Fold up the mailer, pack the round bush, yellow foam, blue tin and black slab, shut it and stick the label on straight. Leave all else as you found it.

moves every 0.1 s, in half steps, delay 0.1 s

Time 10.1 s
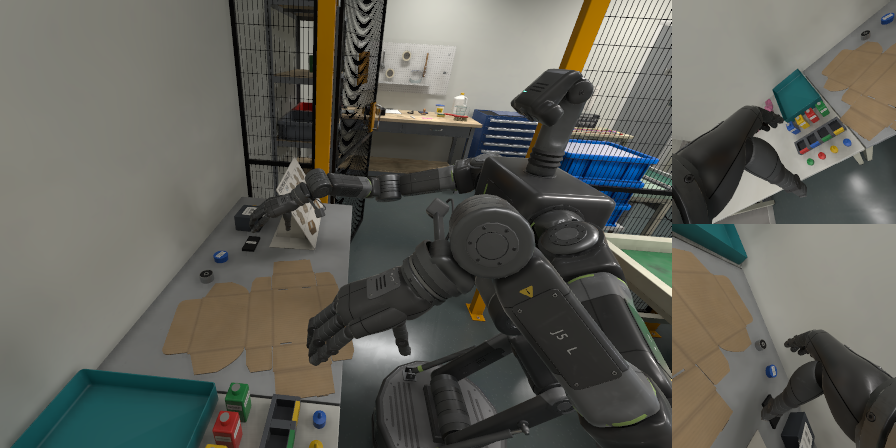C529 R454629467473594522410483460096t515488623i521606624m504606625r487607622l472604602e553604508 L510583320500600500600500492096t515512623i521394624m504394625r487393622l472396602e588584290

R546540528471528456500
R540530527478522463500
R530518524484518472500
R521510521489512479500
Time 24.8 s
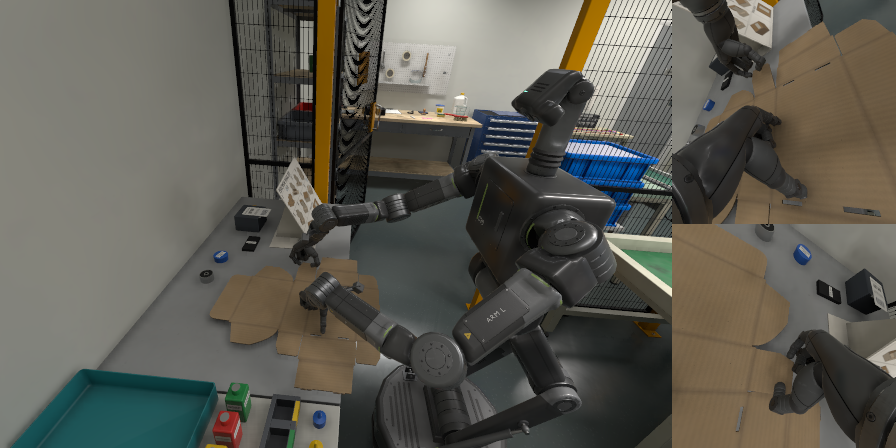C529 R481669472521597489414523545025t517519606i516576607m506543575r490540566l478539560e562622504 L494676420499600500526500404074t515514622i515395624m506457575r490459566l478461560e553623343

Ri501491498
Lt499493501
Li499496498
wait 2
R495506511
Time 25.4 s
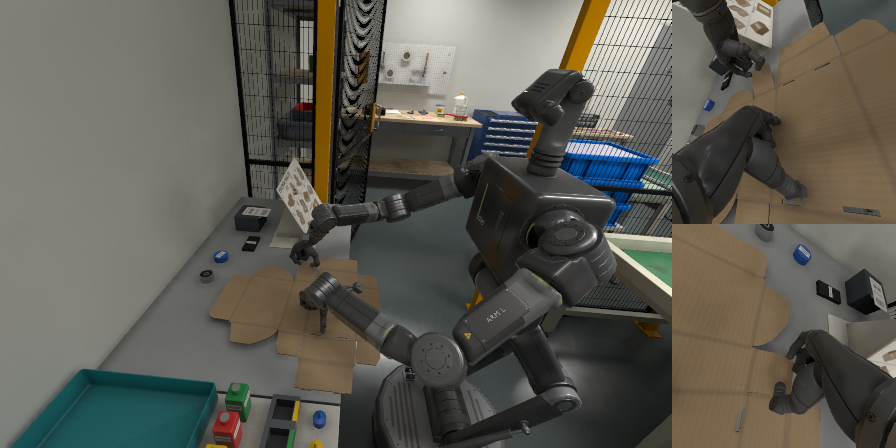C529 R481669472520597489414523545025t517519606i516575607m506543575r490540566l478539560e562622504 L494676420500600500526500404074t515514621i515394624m506457575r490459566l478461560e553623343

R488512526
R489522538
R497528537i500501500
R504538528i499506502
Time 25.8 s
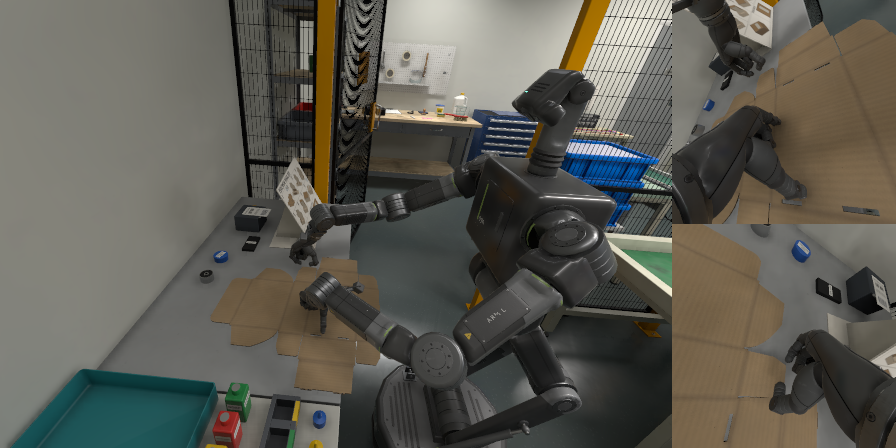C529 R480672476521597489414524544021t517519606i518567606m506543574r490540566l478539560e562621505 L494676420500600500526500404074t515514621i515394624m506457575r490459566l478461560e553623343

R504538514i499507502
R508526497
R512512486
R515504480
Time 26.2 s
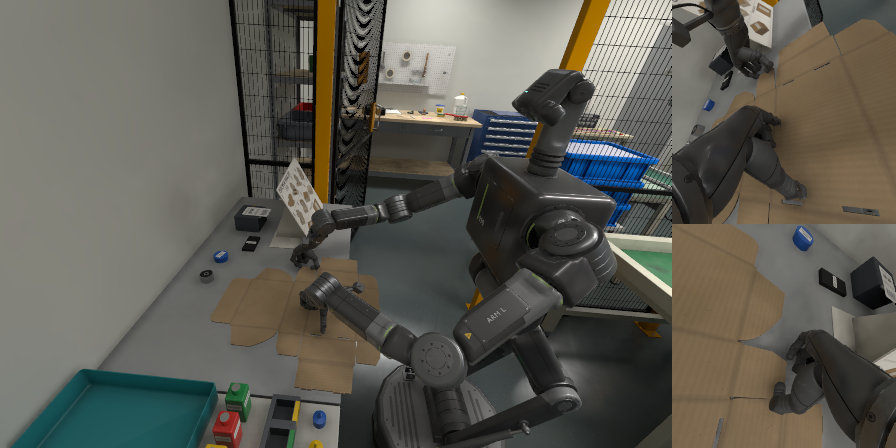C529 R481678478521597488414524544024t517519606i516574608m506543574r490540566l478539560e564624506 L494676420500600500526500404074t515514621i515394624m506457575r490459566l478461560e553623343

R516502482
R515500480
R515500480500498500500t499500500
R512502488502486502500
